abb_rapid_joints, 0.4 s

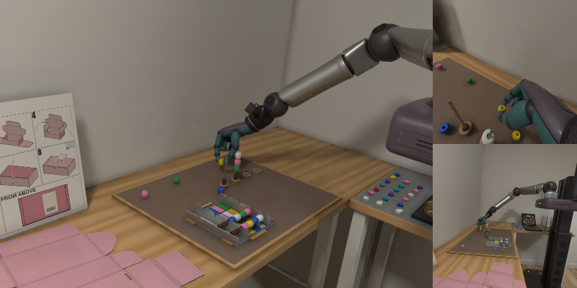R joints 38 94 49 67 -39 12 -11, 679 13 66, -6 37 -93, 99 17 0, 4, tips 15 33 124, 16 59 125, 7 44 69, -10 40 61, -21 40 55. Torso joints 882. Base. Camera -160 971 593, 63 -69 -35, -71 -69 9
MoveAbsJ [38.1,94.0,49.4,67.3,-38.9,11.7,-10.6], vmax, fine, tool0;
g_MoveTo 4.2;
Set_thumb [14.9,32.6,124.1];
Set_index [15.6,59.4,125.4];
Set_middle [6.6,44.2,68.7];
Set_ring [-9.7,40.5,60.6];
Set_little [-21.0,39.9,55.3];
Set_torso [882.2];
Set_base [0.0,0.0,0.0];

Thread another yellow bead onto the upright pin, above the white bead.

MoveAbsJ [40.6,77.6,48.0,80.5,-34.8,12.1,-3.8], vmax, fine, tool0;
g_MoveTo 0.0;
Set_thumb [16.3,47.6,119.1];
Set_index [18.0,44.3,120.1];
Set_middle [6.6,44.2,64.9];
Set_ring [-9.6,41.4,57.0];
Set_little [-21.2,40.7,52.7];
Set_base [-0.1,0.0,0.0];
